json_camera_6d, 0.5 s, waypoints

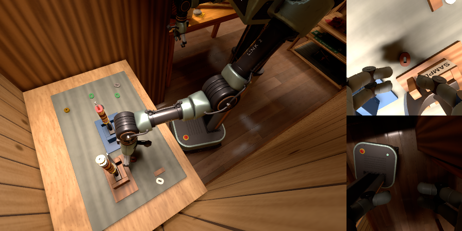R 41 -454 1025, -2 48 88, -40 -81 43, 37, tips 0 -28 129, 12 27 130, -12 26 131. L -183 164 700, -16 56 81, -6 82 -57, 33, tips 0 26 130, 12 -24 131, -12 -25 131. Base. Camera 1547, 9 -48 -87
{"right": {"position": [0.041, -0.454, 1.025], "rotation": [-0.918, 0.339, -0.205, -0.396, -0.812, 0.430], "gripper": 0.037, "thumb": [0.000, -0.028, 0.129], "index": [0.012, 0.027, 0.130], "middle": [-0.012, 0.026, 0.131]}, "left": {"position": [-0.183, 0.164, 0.700], "rotation": [0.986, 0.140, 0.094, -0.061, 0.816, -0.574], "gripper": 0.033, "thumb": [0.000, 0.026, 0.130], "index": [0.012, -0.024, 0.131], "middle": [-0.012, -0.025, 0.131]}, "base": [0.000, 0.000, 0.000]}

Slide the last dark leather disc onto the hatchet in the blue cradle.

{"right": {"position": [0.041, -0.454, 1.025], "rotation": [-0.918, 0.339, -0.205, -0.396, -0.811, 0.430], "gripper": 0.037, "thumb": [0.000, -0.027, 0.130], "index": [0.012, 0.026, 0.130], "middle": [-0.012, 0.026, 0.131]}, "left": {"position": [-0.182, 0.189, 0.727], "rotation": [0.988, 0.076, 0.131, 0.011, 0.824, -0.567], "gripper": 0.033, "thumb": [0.000, 0.026, 0.130], "index": [0.012, -0.025, 0.131], "middle": [-0.012, -0.025, 0.131]}, "base": [0.000, 0.000, 0.000]}
